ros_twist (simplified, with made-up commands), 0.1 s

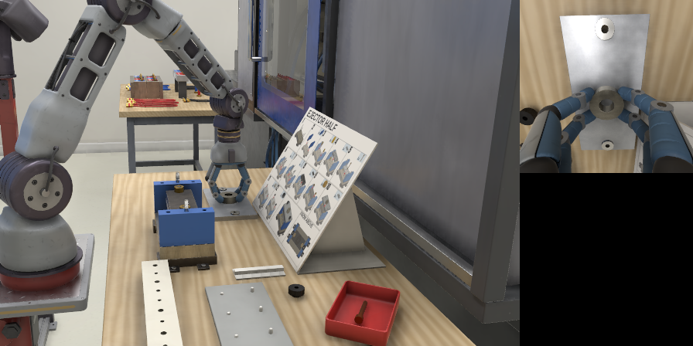R 756 231 879, 0 0 -100, 100 0 0, 32, tips 18 -24 147, 18 24 147, -18 24 147, -18 -23 147. Base. Camera 504 -1166 1353, 23 93 -28, 97 -23 2

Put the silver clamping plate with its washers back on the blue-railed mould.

twist: {linear: {x: 0.002, y: 0.000, z: 0.015}, angular: {x: 0.00, y: 0.00, z: 0.00}}
gripper: {position: 0.015}
thumb: {thumb_x: 0.000, thumb_y: 0.000, thumb_z: 0.000}
index: {index_x: 0.000, index_y: -0.012, index_z: -0.003}
middle: {middle_x: 0.000, middle_y: 0.000, middle_z: 0.000}
ring: {ring_x: 0.000, ring_y: 0.000, ring_z: 0.000}
cmd_vel: {linear: {x: 0.000, y: 0.000}, angular: {z: 0.00}}
